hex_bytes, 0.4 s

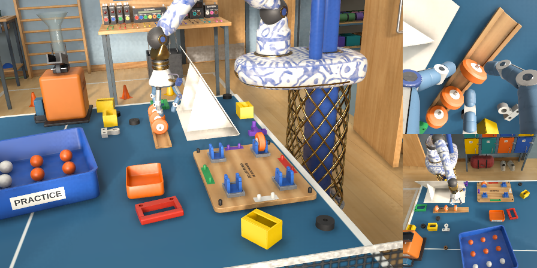R -153 462 1399, 0 100 0, -97 0 -25, 45, tips 0 -30 147, 27 15 147, -26 15 147. Base. Camera 566, -2 37 93, 100 5 0

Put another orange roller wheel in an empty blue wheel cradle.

6FE88689680C80A86FAF8800800800800800800800800800800800800
